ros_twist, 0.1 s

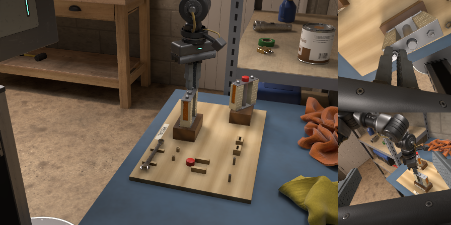R 398 -36 497, 36 90 -23, 91 -40 -15, 110. L 536 245 144, 0 0 -100, -50 -86 0, 9. Base. Camera 964 -623 558, -44 77 -46, 86 50 1

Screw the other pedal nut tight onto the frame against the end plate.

right_twist: {linear: {x: 0.000, y: 0.000, z: 0.000}, angular: {x: 0.00, y: 0.00, z: 0.00}}
right_gripper: {position: 0.110}
left_twist: {linear: {x: 0.000, y: 0.000, z: 0.000}, angular: {x: 0.00, y: 0.01, z: -2.18}}
left_gripper: {position: 0.000}
cmd_vel: {linear: {x: 0.000, y: 0.000}, angular: {z: 0.00}}
